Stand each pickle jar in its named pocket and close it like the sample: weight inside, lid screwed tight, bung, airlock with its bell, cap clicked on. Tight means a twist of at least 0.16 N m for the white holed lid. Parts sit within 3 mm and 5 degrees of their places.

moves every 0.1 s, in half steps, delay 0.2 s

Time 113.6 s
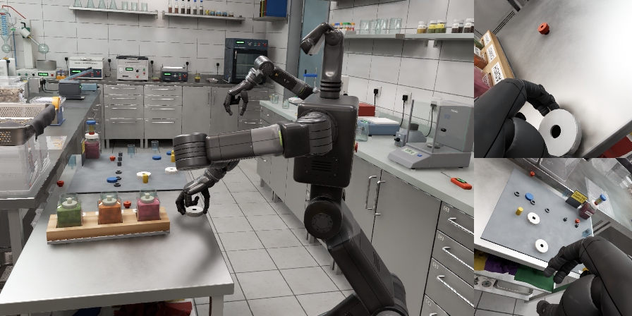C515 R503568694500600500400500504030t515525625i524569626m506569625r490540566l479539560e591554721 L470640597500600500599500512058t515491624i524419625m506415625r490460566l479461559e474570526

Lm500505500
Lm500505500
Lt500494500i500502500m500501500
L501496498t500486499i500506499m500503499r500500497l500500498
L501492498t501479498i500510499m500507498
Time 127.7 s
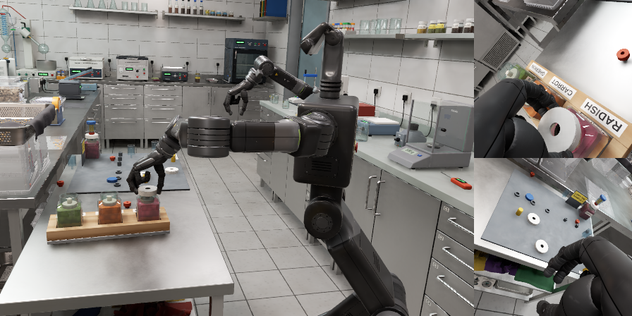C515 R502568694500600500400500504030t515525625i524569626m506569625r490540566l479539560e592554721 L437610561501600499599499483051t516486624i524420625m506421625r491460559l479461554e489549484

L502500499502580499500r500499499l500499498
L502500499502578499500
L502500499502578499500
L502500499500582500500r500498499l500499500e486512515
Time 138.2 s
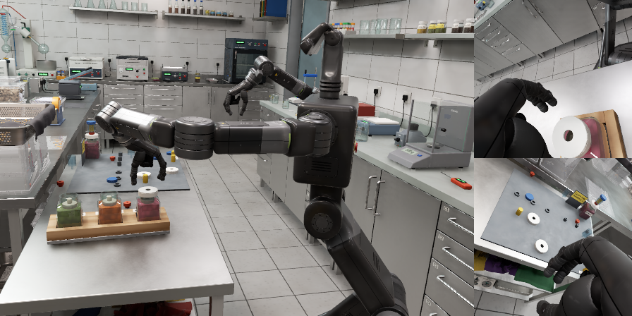C515 R502568694500600500400500504030t515525625i524569626m506569625r490540566l479539560e591555721 L437601562499600501424500435077t515499625i524407626m506407625r490460566l479461559e478554503

L499496525500480500500
L497494539500470500500
L496496547500464500500
L495498552500460500500
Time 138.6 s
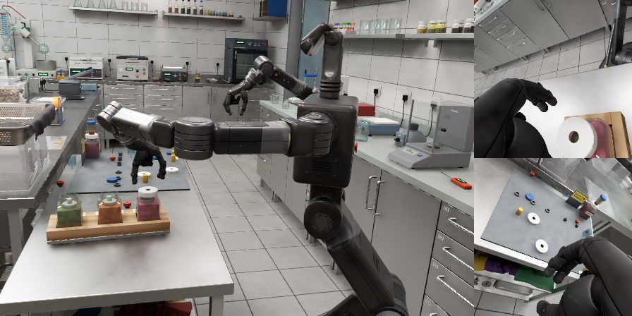C515 R502568694500600500400500504030t515525625i524569626m506569625r490540566l479539560e591555721 L437601565499600500430500428078t515500625i524407626m506407625r490460566l479461559e478554503

L496498554500460500500e501494502
L496500554502460499500e501492502
L497500551502460499500
L497504551500460500500
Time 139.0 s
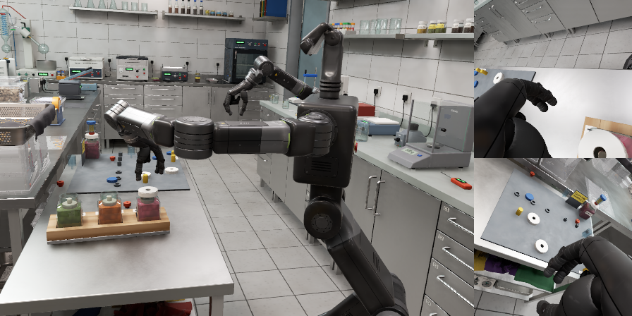C515 R502568694500600500400500504030t515525625i524569626m506569625r490540566l479539560e591554721 L435601575499600500452499412078t515500625i524407626m506407625r490460566l479461559e477554504

L495506552501460502500
L495506552501460502500
L495508552502460501500
L495510552502460499500
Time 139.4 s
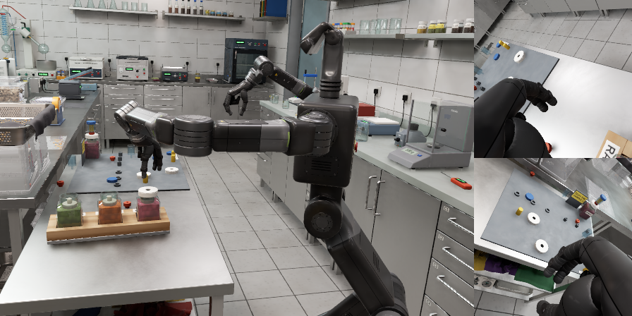C515 R502568694500600500400500504030t515525625i524569626m506569625r490540566l479539560e591554721 L434602586500600500478500402078t515500625i524407626m506407625r490460566l479461559e477553506

L495512552500460500500e492484523
L495512552500460500500
L495514552501458502500
L496516554501458502500
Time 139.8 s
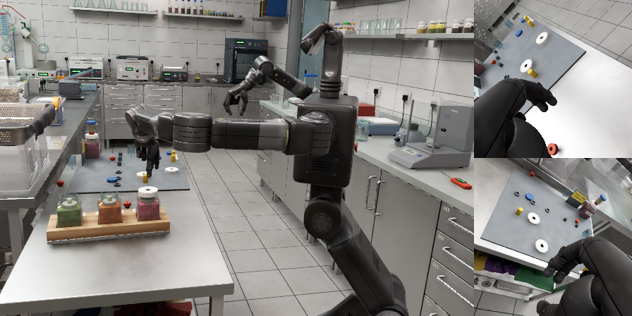C515 R502568694500600500400500504030t515525625i524569626m506569625r490540566l479539560e591554721 L433605597500600499505499400078t515500625i524407626m506407625r490460566l479461559e476552509

L495518552501460502500
L495520552500460500500
L497522551502460499500
L497524551502460499500e495476558
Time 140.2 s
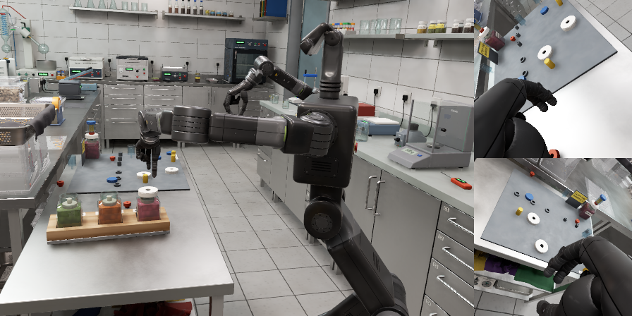C515 R502568694500600500400500504030t515525625i524569626m506569625r490540566l479539560e591555721 L432608607500600499530499405078t515500625i524407626m506407625r490460566l479461559e474549516

L494524550501460502500
L495526552501458502500
L495528552501458502500
L495530552502458499500
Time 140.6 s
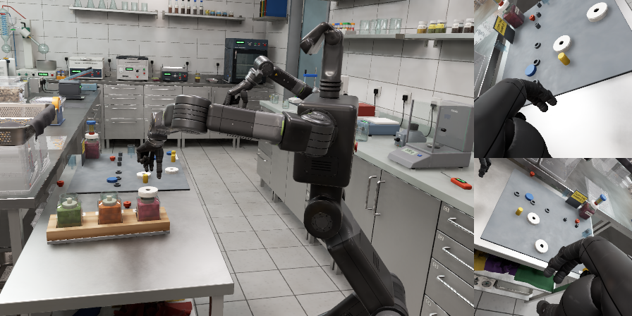C515 R502568694500600500400500504030t515525625i524569626m506569625r490540566l479539560e591554721 L431614619500600500557499418079t515500625i524407626m506407625r490460566l479461559e473545527

L494530550502460499500
L497530545501464502500
L497524539501470502500
L500514521501482502500
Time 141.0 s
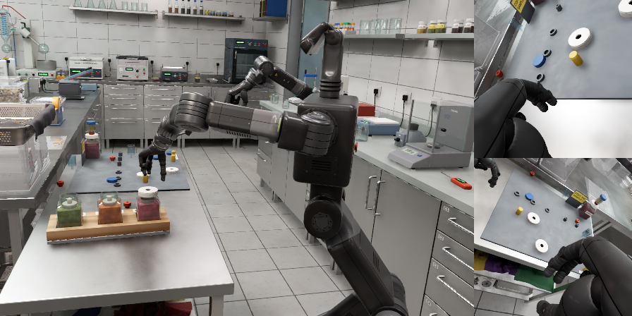C515 R502568694500600500400500504030t515525625i524569626m506569625r490540566l479539560e591554721 L430620629501600500578500437079t515500625i524407626m506407625r490460566l479461559e474545541

L500504506500492500500
hold
hold
hold
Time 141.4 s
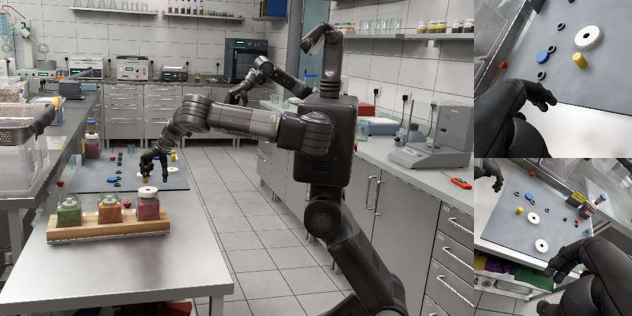C515 R502568694500600500400500504030t515525625i524569626m506569625r490540566l479539560e591554721 L429623633500600500584500446079t515500625i524407626m506407625r490460566l479461559e475547549

B502498500
B508491499
B517481499
B526470499
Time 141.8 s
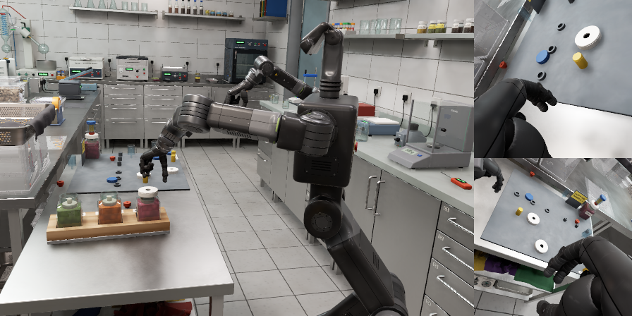C515 R502568694500600500400500504030t515525625i524569626m506569625r490540566l479539560e591554721 L429623634500600500584500446079t515500625i524407626m506407625r490460566l479461559e474548550

L496502507 B534462498
B539456498
B541454498
B540455498
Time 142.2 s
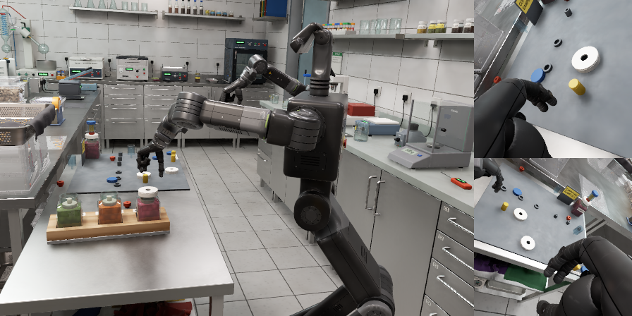C515 R495568711500600500400500504030t515525625i524569626m506569625r490540566l479539560e585554735 L422623651500600500584500445079t515500625i524407626m506407625r490460566l479461559e468548564

B537459498
B531465498
B524473499
B515482499
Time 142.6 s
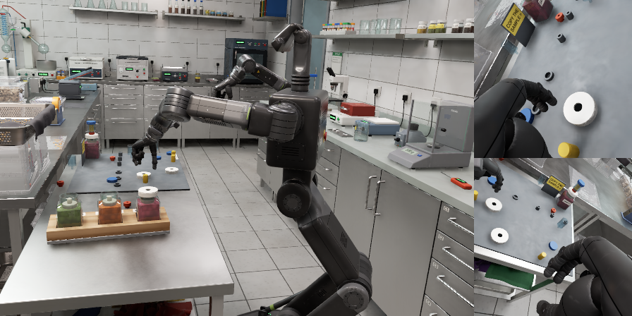C515 R485568735500600500400500505030t515525625i524569626m506569625r490540566l479539560e575554758 L411623675500600500583500445079t515500625i524407626m506407625r490460566l479461559e457547588

hold
hold
hold
hold
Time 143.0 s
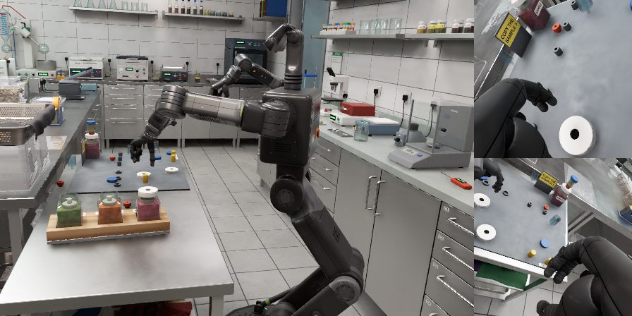C515 R482568743500600500400500505030t515525625i524569626m506569625r490540566l479539560e571554768 L408623683500600500583500445079t515500625i524407626m506407625r490460566l479461559e452547597

hold
hold
hold
hold
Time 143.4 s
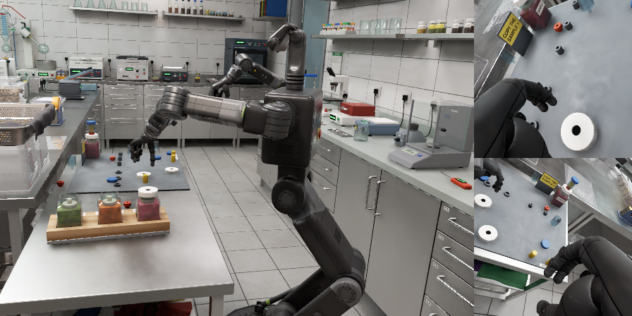C515 R482568742500600500400500505030t515525625i524569626m506569625r490540566l479539560e571554768 L408623682500600500583500445079t515500625i524407626m506407625r490460566l479461559e453547598

hold
hold
hold
L496524507
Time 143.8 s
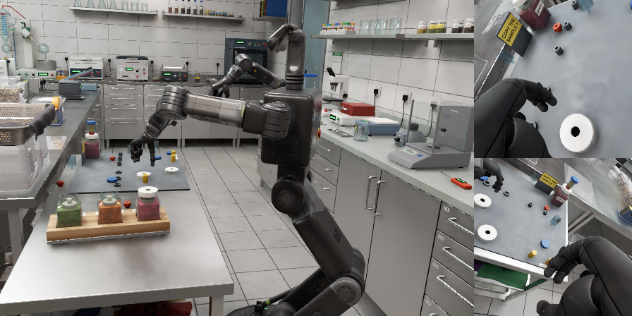C515 R482568742500600500400500505030t515525625i524569626m506569625r490540566l479539560e571554768 L408623682500600500583500445079t515500625i524407626m506407625r490460566l479461559e452547598

L493546512
L495542510
L496516501501498502500
hold
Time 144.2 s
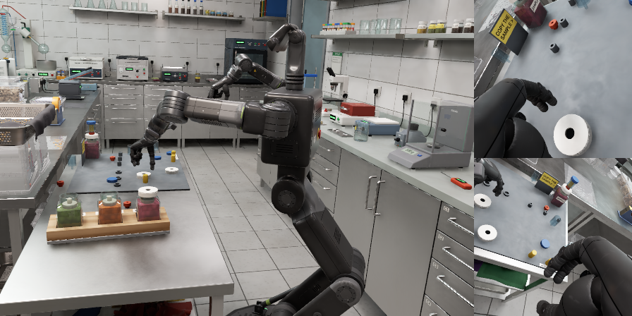C515 R482568742500600500400500505030t515525625i524569626m506569625r490540566l479539560e571554768 L407629684501600500583500445079t515500625i524407626m506407625r490460566l479461559e453551600

hold
hold
hold
L500512500
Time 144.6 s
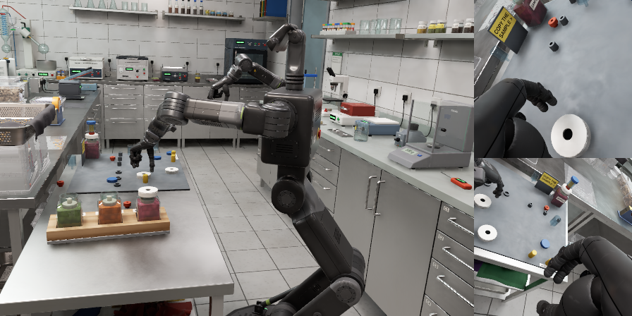C515 R482568742500600500400500505030t515525625i524569626m506569625r490540566l479539560e571554768 L407630684500600500584500445079t515500625i524407626m506407625r490460566l479461559e453553601

L500526500
L502532499
L501530498500500500500
L501526498e502526506
L501522498e501528504
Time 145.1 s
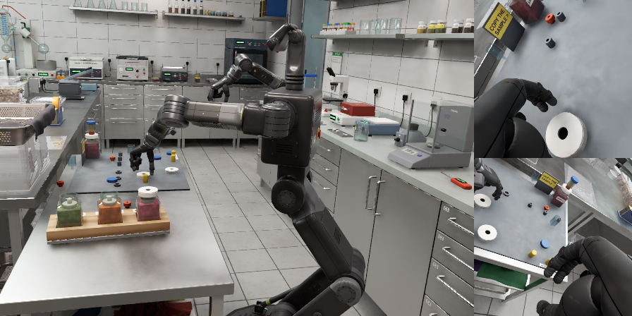C515 R482568742500600500400500505030t515525625i524569626m506569625r490540566l479539560e571554768 L407634685500600500584500445079t515500625i524407626m506407625r490460566l479461559e453556602

L501510498e500520500
hold
hold
hold
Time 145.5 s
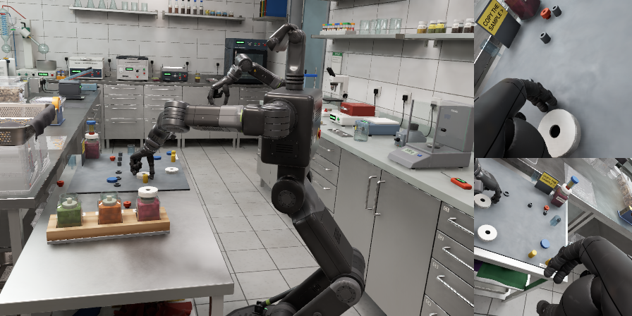C515 R482568742500600500400500505030t515525625i524569626m506569625r490540566l479539560e571554768 L407638685500600500584500445078t515500625i524407626m506407625r490460566l479461559e453560602

Lt500498500i500502500m500503500
L501498496t500496500i500504500m500505500
Lt500496500i500504500m500505500
Lt500496500i500504500m500505500
Lt500496500i500504500m500505500
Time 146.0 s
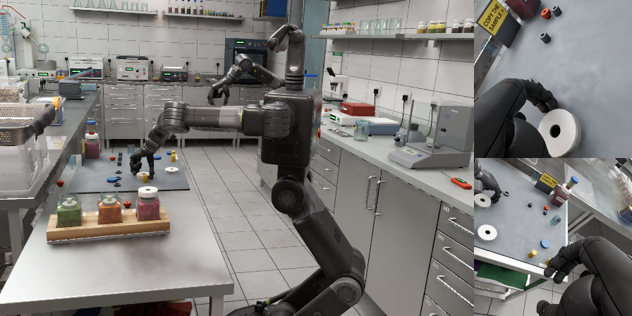C515 R482568742500600500400500505030t515525625i524569626m506569625r490540566l479539560e571554768 L407638685499600500584500445073t515497625i524409626m506409625r490460566l479461559e453560602

Lt500496500i500505500m500505500
Lt500496500i500505500m500505500
Lt500496500i500505500m500505500
Lt500496500i500505500m500505501
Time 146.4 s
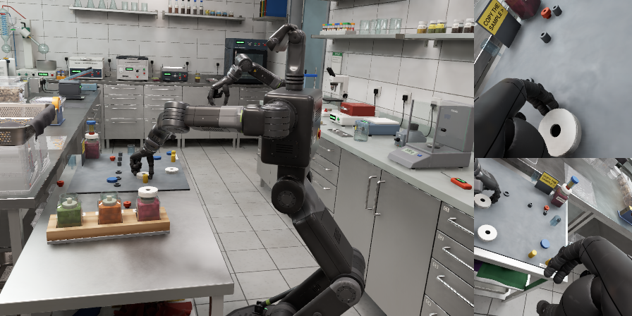C515 R482568742500600500400500505030t515525625i524569626m506569625r490540566l479539560e571554768 L407638685500600500584500445063t515493625i524415625m506415625r490460566l479461559e453560602

Lt500496500i500505500m500505501
Lt500501500i499500500m500505500
Lm500505500
Lt500495500i500502500m500502500r500500499
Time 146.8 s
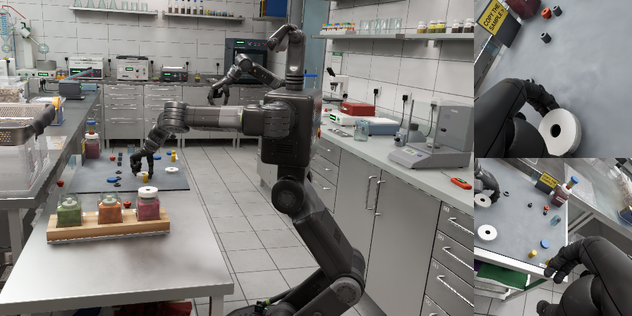C515 R482568742500600500400500505030t515525625i524569626m506569625r490540566l479539560e571554768 L407638685500600500584500445056t515490625i524419626m506420626r490460566l479461559e453560602

Lt501485499i500507499m500504499r500500497l500500498
L501496498t501478497i500510499m500508498
L501490498t501478497i499510499m500509498r500500497l501500497
L501482498t501478497i499512499m500511498r500500497
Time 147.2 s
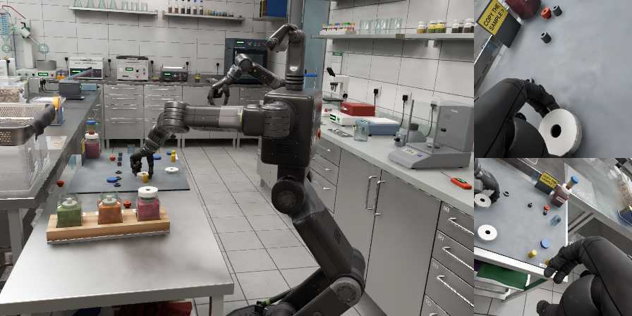C515 R482568742500600500400500505030t515525625i524569626m506569625r490540566l479539560e571554768 L407638685500600500584500445054t515489625i524420625m506421625r490460564l479461558e453560602

L501474498r500500497l501500498
L501466498r500500497l500500498
L501462498r500500497l500500498
L502472499
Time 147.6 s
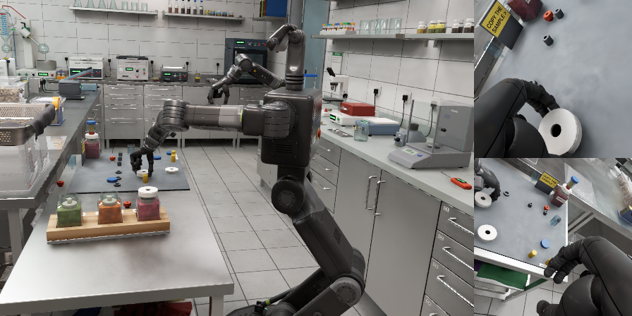C515 R482568742500600500400500505030t515525625i524569626m506569625r490540566l479539560e571554768 L407635685500600500584500445053t515488624i524420626m506421625r490460561l479461556e453559601

L502486499r500499497l500499498
hold
hold
Lr499499499l500499499
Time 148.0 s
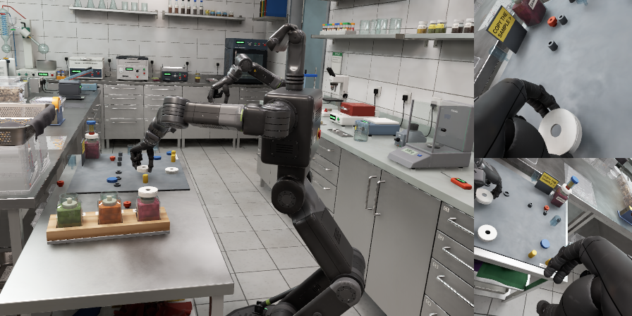C515 R482568742500600500400500505030t515525625i524569626m506569625r490540566l479539560e571554768 L407631685500600500584500445053t515488624i524421626m506421626r491459558l479460553e453556600

L502486487500496500500
L503464468500490500500
L501450443500480500500r500498499e492456454
L503454420500472500500e493452442
L504466403500464500500e495454435
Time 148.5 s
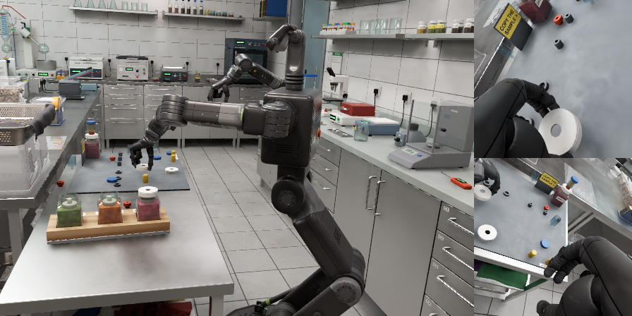C515 R482568742500600500400500505030t515525625i524569626m506569625r490540566l479539560e571554768 L407627681500600500586500449053t515488624i524421626m506421626r490458557l478459551e452554598

L506472396500460500500e498464432
L505474394499460498500e501470429
L505472394499460498500e505470427
L505472392499460498500e508470431
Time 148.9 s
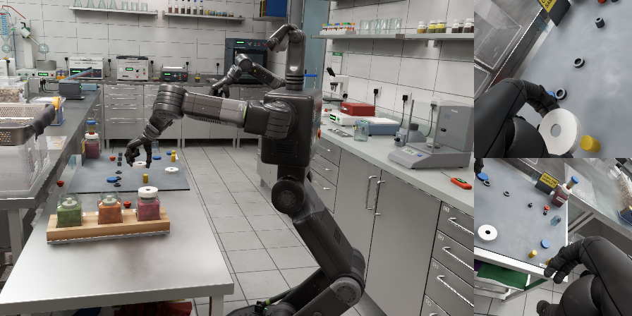C515 R482568742500600500400500505030t515525625i524569626m506569625r490540566l479539560e571554768 L407620663500600500596500471053t515488624i524421626m506421626r490457556l478459551e451545585

L505474392500460500500e511472434
L505476392498460499500
L505474392498460499500
L505474392499460498500
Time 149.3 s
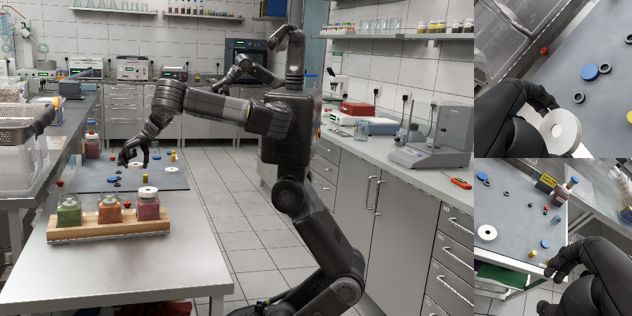C515 R482568742500600500400500505030t515525625i524569626m506569625r490540566l479539560e571554768 L408615642500600501600500498053t515488624i524421626m506421626r490457556l478459551e452539571

L505476392500460500500e520488435
L505476392500460500500e523484439
L505478392498460499500e524486442
L503480394499460498500e526492442
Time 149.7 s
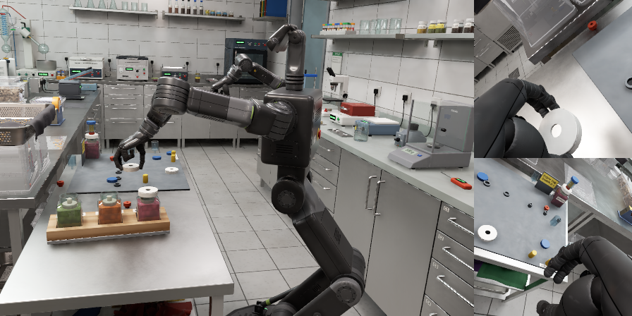C515 R482568742500600500400500505030t515525625i524569626m506569625r490540566l479539560e571554768 L408610621500600501597500525053t515488624i524421626m506421626r490457556l478459551e456537557

L503482394499460498500e528498441
L505480392500460500500e530498443
L505482392498460501500
L505482392498460499500
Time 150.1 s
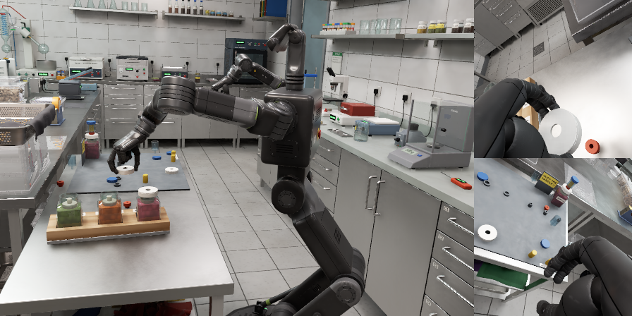C515 R482568742500600500400500505030t515525625i524569626m506569625r490540566l479539560e571554768 L409607603500600501588500547053t515488624i524421626m506421626r490457556l478459551e461535545

L505482394499462498500
L504482396500460500500e533504452
L503486394500460500500e533506457
L504490396498460501500e530510462
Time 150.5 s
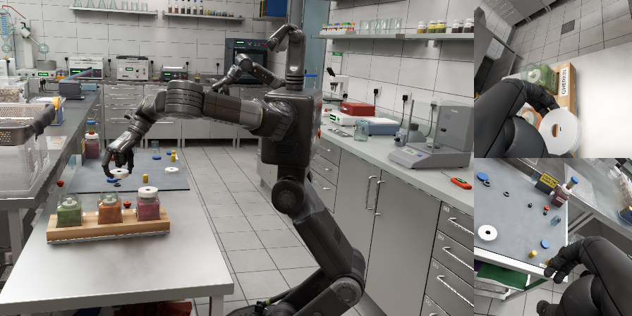C515 R482568742500600500400500505030t515525625i524569626m506569625r490540566l479539560e571554768 L410603579500600501570499572053t515488624i524421626m506421626r490457556l478459551e467536533

L505496394498460499500e532512461
L503502407500466500500
L502512432500476500500
L502514464498486501500
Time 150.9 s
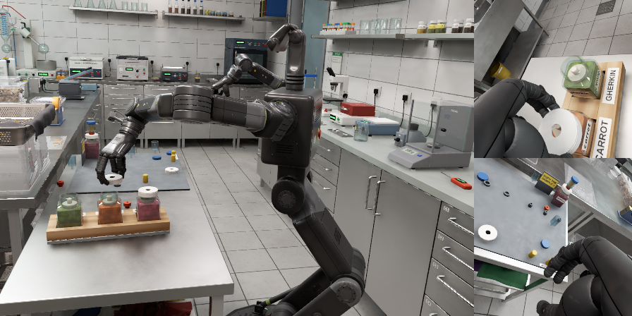C515 R482568742500600500400500505030t515525625i524569626m506569625r490540566l479539560e571554768 L410602559500600500548500588053t515488624i524421626m506421626r490457556l478459551e474538525

L502508485
hold
hold
hold
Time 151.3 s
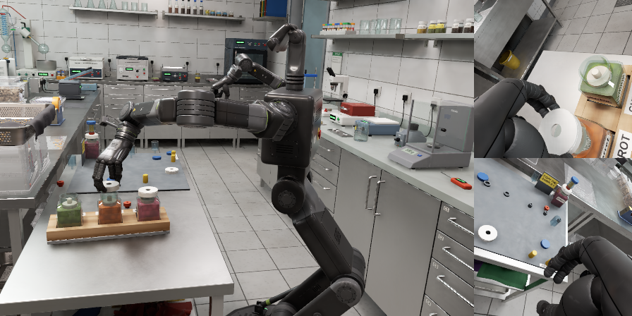C515 R482568742500600500400500505030t515525625i524569626m506569625r490540566l479539560e571554768 L410604552500600500540500592053t515488624i524421626m506421626r490457556l478459551e476540522

hold
hold
L501498502
hold
L501498502
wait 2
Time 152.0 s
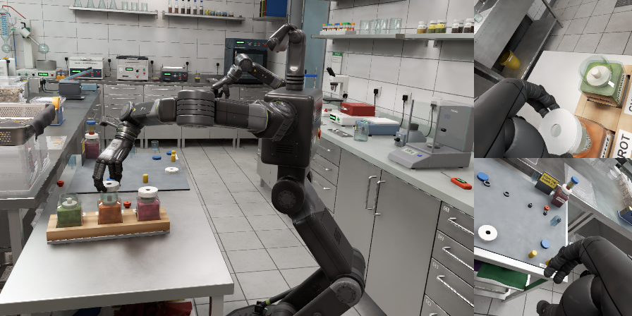C515 R482568742500600500400500505030t515525625i524569626m506569625r490540566l479539560e571554768 L410604552500600500540500592053t515488624i524421626m506421626r490457556l478459551e476540522

hold
L499506502
L499514504
L499516502t502478497i498512498
L500512500
L500510500502500499500e499510498
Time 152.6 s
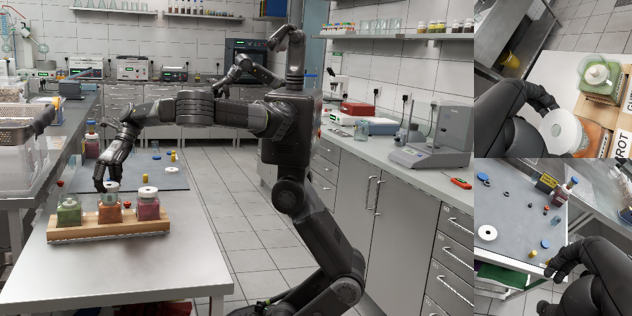C515 R482568742500600500400500505030t515525625i524569626m506569625r490540566l479539560e571554768 L410605553500600500540500592053t515488624i524421626m506421626r490457556l478459551e476540522

L500510500e498516499
L500512500
L502514499
hold
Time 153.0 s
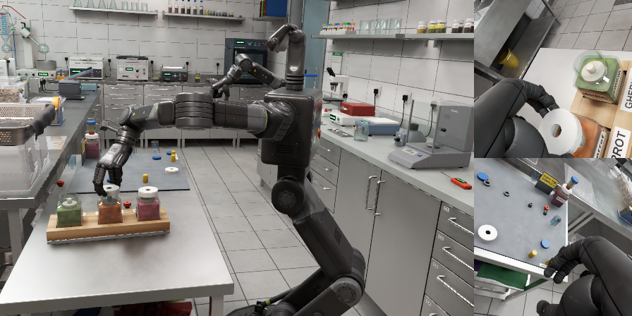C515 R482568742500600500400500505030t515525625i524569626m506569625r490540566l479539560e571554768 L410608553500600500540500592053t516489625i523421625m506422625r490457556l478459551e475542522

hold
hold
L502504499
L502498499
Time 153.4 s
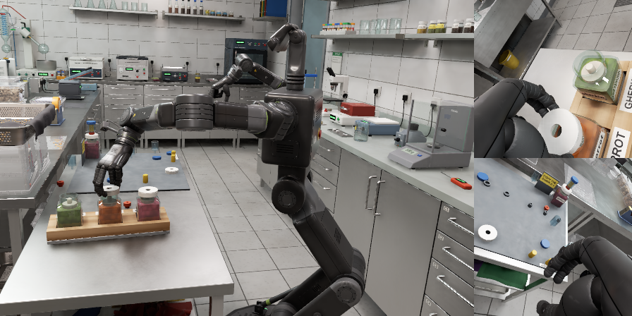C515 R483568742500600500400500505030t515525625i524569626m506569625r490540566l479539560e571554768 L410608553499600500540500592052t516489625i523421625m506422625r490457556l478459551e475543522

L501494498
L500490500
L500490500
hold
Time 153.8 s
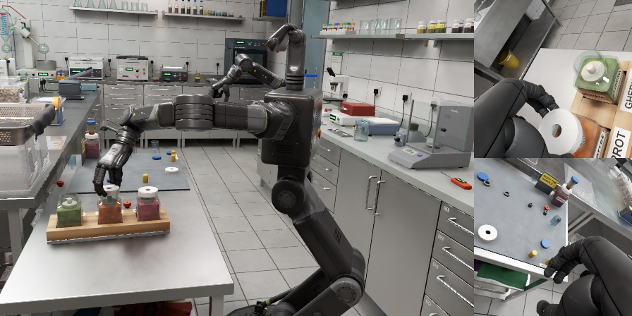C515 R482568742500600500400500505030t515525625i524569626m506569625r490540566l479539560e571554768 L410608553500600500540500592052t516489625i523421625m506422625r490457556l478459551e475543522

hold
Lt500478497i499511499m500509498
hold
L501500498
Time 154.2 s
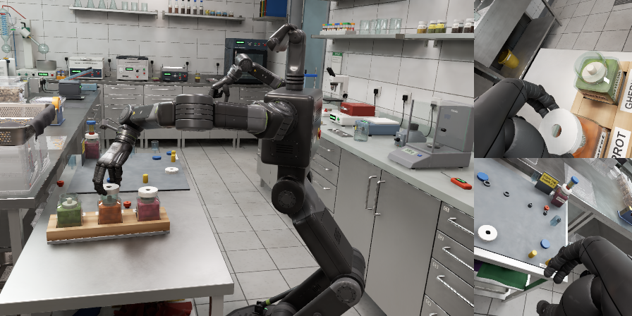C515 R482568742500600500400500505030t515525625i524569626m506569625r490540566l479539560e571554768 L410607553500600501540499592052t516489625i523421625m506422625r490457556l478459551e475542522

L501500498498500501500
L503504497
L502508499
L502510499
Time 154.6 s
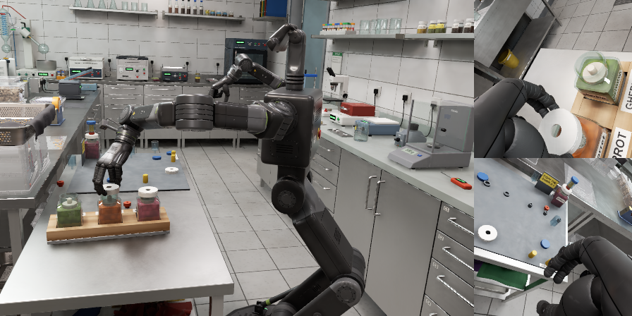C515 R482568742500600500400500505030t515525625i524569626m506569625r490540566l479539560e571554768 L410607553500600501540499592053t515489625i523421625m506422625r490457556l478459551e476542522

L500512500
L500512500
hold
hold
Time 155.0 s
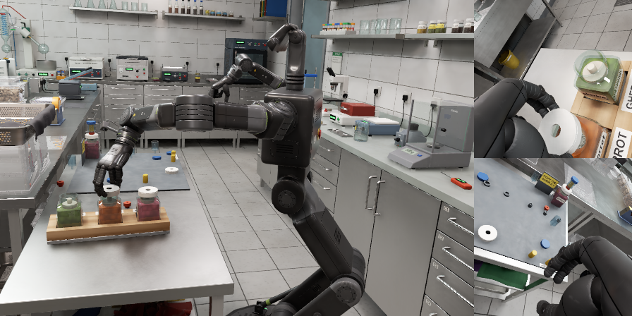C515 R482568742500600500400500505030t515525625i524569626m506569625r490540566l479539560e571554768 L410608553500600500540500592053t515488624i523421625m506421626r490457556l478459551e475543522

L502498499
L502488499
L500488500
hold
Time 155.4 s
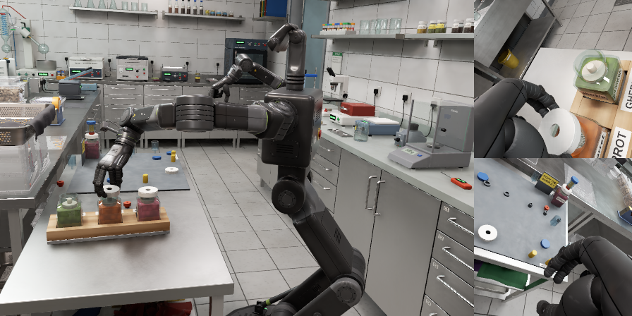C515 R482568742500600500400500505030t515525625i524569626m506569625r490540566l479539560e571554768 L410608553500600500540500592052t514488624i524420625m506421626r490457556l478459551e476543522

hold
hold
hold
hold
L502502499
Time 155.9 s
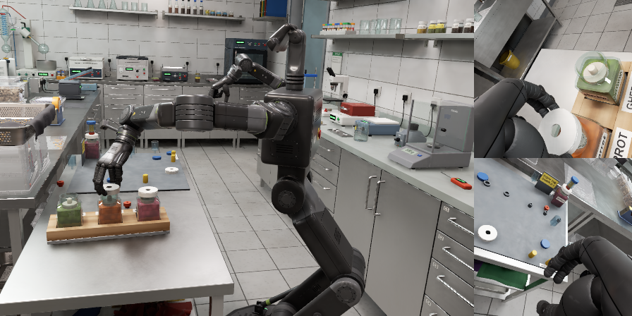C515 R482568742500600500400500505030t515525625i524569626m506569625r490540566l479539560e571554768 L410607553500600500540500592053t515488624i524421626m506421626r490457556l478459551e476543522

L502506499
L502510499
L500510500
L500510500
hold
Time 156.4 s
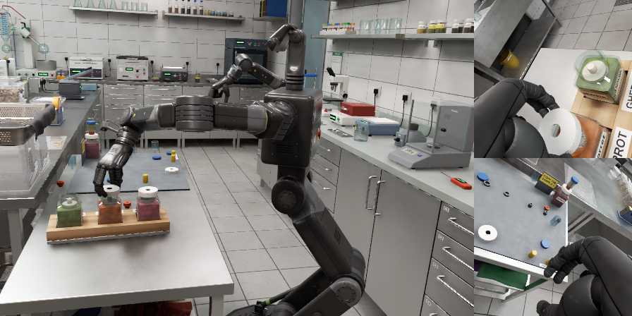C515 R482568742500600500400500505030t515525625i524569626m506569625r490540566l479539560e571554768 L410608553500600500540500592053t514488624i524421626m506421626r490457556l478459551e476543522

L500508500500500500500
hold
L499504498
hold
